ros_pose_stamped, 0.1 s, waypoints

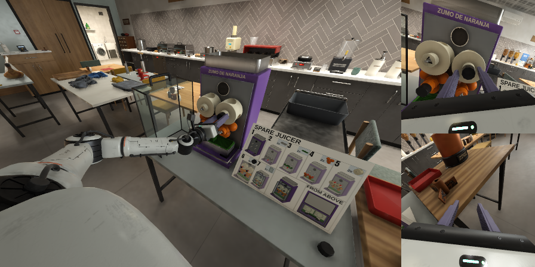R 403 -374 70, 69 -49 -53, -72 -55 -43, 56. L 659 367 284, 100 5 0, 5 -92 40, 57. Base. Head 40 36. Camera 137 56 621, 62 52 -59, 64 -77 0
right_pose: {position: {x: 0.4034, y: -0.3738, z: 0.0696}, orientation: {x: 0.734, y: -0.475, z: 0.485, w: 0.023}}
right_gripper: {position: 0.0564}
left_pose: {position: {x: 0.6591, y: 0.3667, z: 0.2839}, orientation: {x: 0.688, y: 0.161, z: 0.696, w: 0.126}}
left_gripper: {position: 0.0565}
base: {forward: 0.0000, left: 0.0000, turn_left: 0.000}
head: {pan: 0.698, tilt: 0.629}

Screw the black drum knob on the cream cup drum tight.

right_pose: {position: {x: 0.4039, y: -0.3736, z: 0.0692}, orientation: {x: 0.733, y: -0.474, z: 0.487, w: 0.020}}
left_pose: {position: {x: 0.6595, y: 0.3671, z: 0.2832}, orientation: {x: 0.689, y: 0.160, z: 0.696, w: 0.125}}
left_gripper: {position: 0.0295}
base: {forward: 0.0003, left: -0.0002, turn_left: 0.000}
head: {pan: 0.687, tilt: 0.629}
